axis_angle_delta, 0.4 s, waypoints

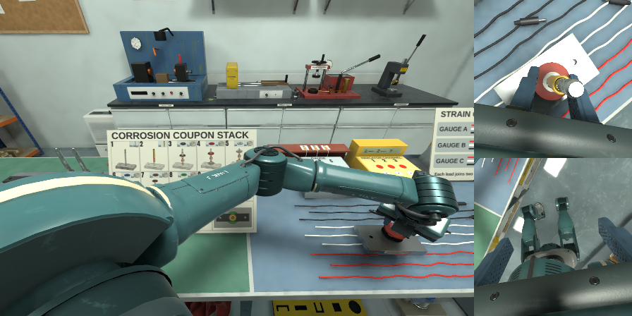R 335 -110 449, 0 0 -100, 0 -100 0, 110. L 616 -24 69, 50 -3 -87, -7 -100 -1, 36. Base. Head 44 34. Camera 93 61 502, 60 57 -56, 69 -72 0

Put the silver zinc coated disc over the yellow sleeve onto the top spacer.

right position: 0.0 0.0 0.0
left position: 0.2 1.1 10.2; rotation: 0.06 0.04 1.00 1.1
base: 0.0 0.0 0.0
